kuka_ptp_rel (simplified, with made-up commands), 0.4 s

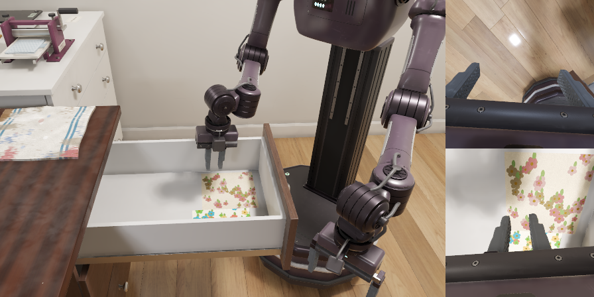R joints 11 7 -35 89 60 -98 102, 460 -134 658, 5 -6 -100, -78 62 -8, 25. L joints 31 7 13 60 -28 -92 12, 592 327 676, 0 0 -100, 0 -100 0, 110. Torso joints 640. Camera 1093 452 1331, -61 -53 -58, -66 75 1

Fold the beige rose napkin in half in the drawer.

R: PTP_REL {A1 -0.50, A2 -5.53, A3 10.07, A4 -5.44, A5 -0.61, A6 2.60, A7 -2.80}
L: PTP_REL {A1 -0.04, A2 -0.01, A3 0.03, A4 0.08, A5 -0.02, A6 -0.03, A7 0.00}
